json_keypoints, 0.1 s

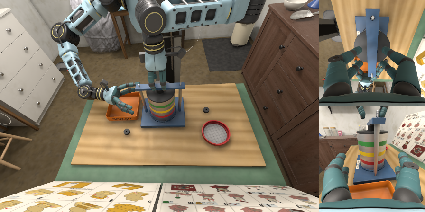R 450 -132 915, 14 99 -5, 99 -14 0, 112, tips 18 -66 131, 19 67 131, -19 66 131, -19 -66 131. L 468 -11 1024, 0 0 -100, 100 0 0, 42, tips 19 29 131, 19 -29 131, -19 -29 131, -19 29 131. Base. Camera 853 37 1404, -58 -9 -81, -3 100 -9
{"right": {"points": [433.3, -250.4, 921.2, 384.8, -122.5, 915.1, 515.2, -140.9, 915.3], "thumb": [18.3, -65.8, 131.2], "index": [18.6, 66.6, 131.4], "middle": [-18.6, 66.1, 131.0], "ring": [-18.6, -66.2, 131.2]}, "left": {"points": [468.1, -11.6, 1144.3, 499.0, -11.4, 1024.3, 437.3, -11.3, 1024.3], "thumb": [18.8, 29.2, 130.9], "index": [18.6, -28.8, 130.9], "middle": [-18.6, -29.2, 130.6], "ring": [-18.6, 29.0, 131.0]}, "base": [0.0, 0.0, 0.000]}

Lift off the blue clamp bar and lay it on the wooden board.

{"right": {"points": [433.4, -250.4, 921.0, 385.0, -122.5, 914.9, 515.4, -140.9, 915.0], "thumb": [18.4, -65.8, 131.2], "index": [18.6, 66.5, 131.5], "middle": [-18.6, 66.4, 131.1], "ring": [-18.6, -66.5, 131.3]}, "left": {"points": [468.3, -11.6, 1126.7, 495.6, -11.4, 1006.8, 441.3, -11.4, 1006.7], "thumb": [18.8, 23.2, 130.9], "index": [18.6, -22.8, 130.9], "middle": [-18.6, -24.2, 130.6], "ring": [-18.6, 22.9, 131.0]}, "base": [-0.1, -0.1, 0.000]}
